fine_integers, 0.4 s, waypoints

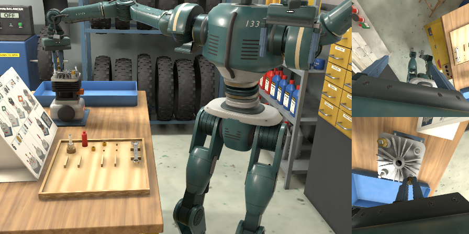R 177 -771 230, 0 0 -100, 89 -46 0, 12. L 346 233 440, 0 0 -100, 0 -100 0, 110. Base. Camera 1278 451 617, -81 -46 -36, -51 86 3
17671,-77142,23029,-26785,-16379,-14,1200,34554,23259,44010,-31410,0,0,11000,0,0,0

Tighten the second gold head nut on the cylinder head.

17611,-77009,22925,-31200,-2907,79,0,34540,23301,43958,-31416,0,2,11000,3,5,4
